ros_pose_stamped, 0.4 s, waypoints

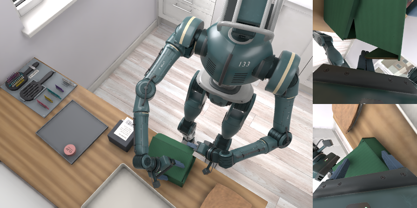R 528 -28 105, -34 57 -75, 64 -44 -63, 96. L 374 -17 114, -17 -83 -54, 26 -56 78, 0. Base. Camera 919 97 1380, -45 -25 -86, -48 88 0
right_pose: {position: {x: 0.5276, y: -0.0275, z: 0.1047}, orientation: {x: -0.848, y: -0.392, z: 0.038, w: 0.354}}
right_gripper: {position: 0.0957}
left_pose: {position: {x: 0.3739, y: -0.0168, z: 0.1138}, orientation: {x: 0.874, y: 0.078, z: -0.138, w: 0.460}}
left_gripper: {position: 0.0000}
base: {forward: 0.0000, left: 0.0000, turn_left: 0.000}

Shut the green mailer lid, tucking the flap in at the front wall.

right_pose: {position: {x: 0.5236, y: -0.0256, z: 0.1010}, orientation: {x: -0.848, y: -0.394, z: 0.043, w: 0.353}}
right_gripper: {position: 0.0958}
left_pose: {position: {x: 0.3975, y: -0.0165, z: 0.1029}, orientation: {x: 0.881, y: 0.051, z: -0.078, w: 0.463}}
left_gripper: {position: 0.0052}
base: {forward: -0.0001, left: 0.0001, turn_left: 0.000}
